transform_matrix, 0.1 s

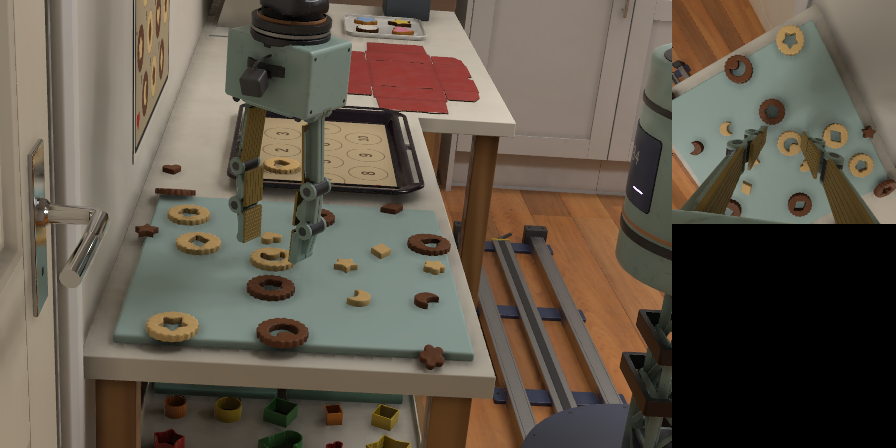R 697 405 866, 2 -2 -100, 80 -60 3, 67. Camera 685 1638 1399, -4 -92 -39, -100 2 7
matrix: 0.599 0.801 0.019 0.697 0.801 -0.598 -0.022 0.405 -0.006 0.028 -1.000 0.866; gripper: 0.067

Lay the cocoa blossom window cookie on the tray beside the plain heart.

matrix: 0.512 0.859 0.013 0.698 0.859 -0.512 0.007 0.447 0.012 0.008 -1.000 0.861
